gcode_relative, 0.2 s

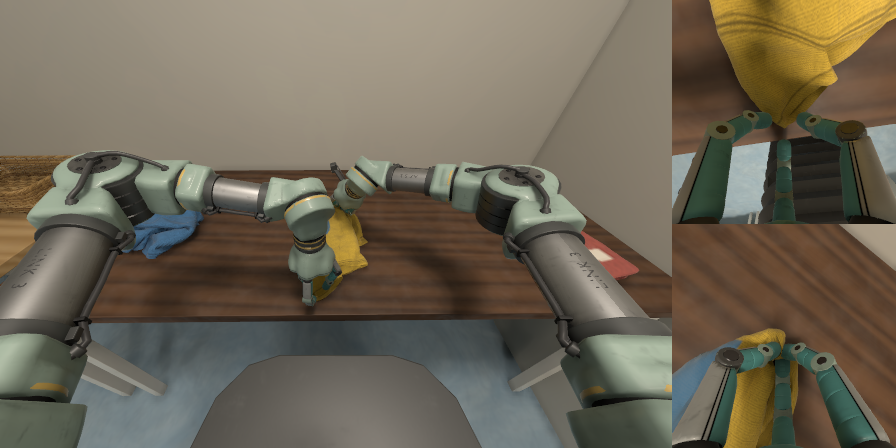R 726 -17 858, 61 23 -76, 21 -97 -12, 1, tips 0 -12 145, 3 1 146, -8 3 144. L 412 49 840, 0 0 -100, 34 -94 0, 34, tips 0 25 147, 21 -12 146, -21 -12 147. Base. Head 0 40. Camera 112 0 1292, 76 0 -65, 0 -100 0

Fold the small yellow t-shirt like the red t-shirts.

T1 G91 G1 X0.0 Y0.0 Z0.0 A0.0 B0.0 C0.0 S37.7
T2 G91 G1 X-1.4 Y1.0 Z-8.5 A0.0 B0.0 C0.0 S34.3
